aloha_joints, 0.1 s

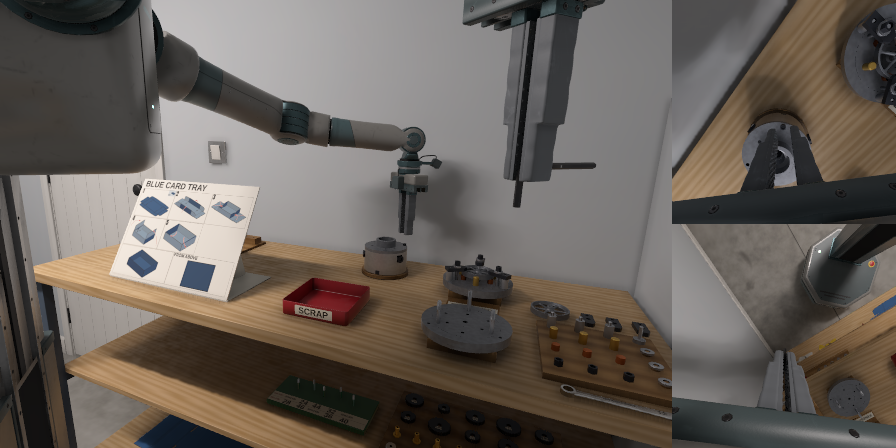R joints 115 71 -105 132 -78 92 -123, 426 -359 370, 0 0 -100, -6 100 0, 4. L joints 70 33 -73 54 73 -85 -159, 757 359 131, -1 0 -100, 2 -100 0, 20. Torso joints 896. Base. Camera 167 -599 390, 35 91 -21, 93 -36 1
[1.222, 0.570, -1.270, 0.943, 1.280, -1.489, -2.781, 0.15, 2.012, 1.239, -1.828, 2.310, -1.361, 1.597, -2.151, 0.03, 0.896, 0.000, 0.000, 0.000]

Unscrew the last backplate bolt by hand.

[1.209, 0.562, -1.271, 0.925, 1.272, -1.464, -2.815, 0.15, 2.012, 1.239, -1.828, 2.310, -1.361, 1.597, -2.151, 0.00, 0.896, 0.000, 0.000, 0.000]
